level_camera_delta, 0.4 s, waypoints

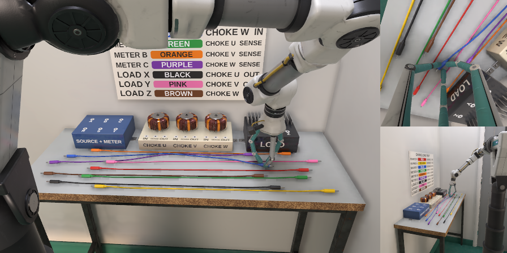R 233 598 792, -1 99 14, 1 -14 99, 13, tips 0 -13 200, 11 6 200, -12 6 200. Base. Camera 616, -2 50 87, 100 3 0

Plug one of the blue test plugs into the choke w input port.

R500498500499500500499t500500500i500498499m500500500 B500500500
